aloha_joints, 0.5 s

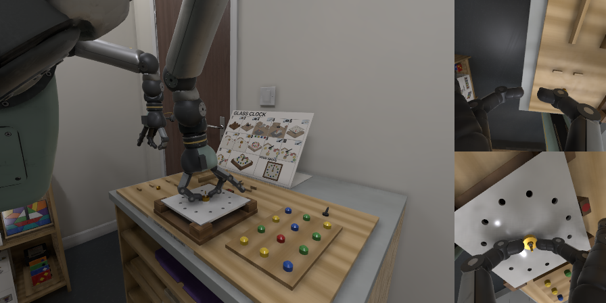R joints 130 0 -132 120 -43 11 -133, 431 -34 53, 13 -7 -99, 89 -42 14, 15, tips 0 -17 129, 23 98 133, 0 15 130, -23 98 132. L joints 133 51 -135 113 -71 20 -121, 485 324 126, 0 -1 -100, 7 -100 1, 18, tips 0 19 129, 23 -103 129, 0 -17 130, -23 -102 129. Torso joints 706. Base. Camera 93 -452 303, 69 69 -22, 71 -71 0
[2.324, 0.889, -2.355, 1.968, -1.246, 0.353, -2.120, 0.14, 0.000, 0.019, 0.129, 0.023, -0.103, 0.129, 0.000, -0.017, 0.130, -0.023, -0.102, 0.129, 2.262, -0.003, -2.307, 2.099, -0.751, 0.195, -2.324, 0.12, 0.000, -0.017, 0.129, 0.023, 0.098, 0.133, 0.000, 0.015, 0.130, -0.023, 0.098, 0.132, 0.706, 0.000, 0.000, 0.000]

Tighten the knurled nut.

[2.324, 0.889, -2.355, 1.969, -1.246, 0.353, -2.119, 0.14, 0.000, 0.019, 0.129, 0.023, -0.103, 0.129, 0.000, -0.016, 0.130, -0.023, -0.103, 0.129, 2.105, 0.054, -2.168, 1.957, -1.007, 0.336, -1.345, 0.00, 0.000, -0.006, 0.123, 0.023, 0.089, 0.140, 0.000, -0.002, 0.120, -0.023, 0.085, 0.141, 0.706, 0.000, 0.000, 0.000]
